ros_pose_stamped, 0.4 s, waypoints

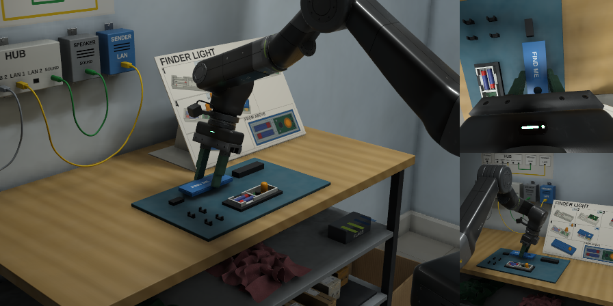R 703 229 34, -9 34 -93, 96 27 0, 44. Camera -533 878 602, 82 -47 -34, -50 -87 0
pose: {position: {x: 0.7031, y: 0.2294, z: 0.0339}, orientation: {x: -0.596, y: -0.783, z: -0.110, w: 0.143}}
gripper: {position: 0.0444}

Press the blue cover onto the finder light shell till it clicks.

pose: {position: {x: 0.6470, y: 0.1976, z: 0.0581}, orientation: {x: -0.593, y: -0.784, z: -0.107, w: 0.146}}
gripper: {position: 0.0346}
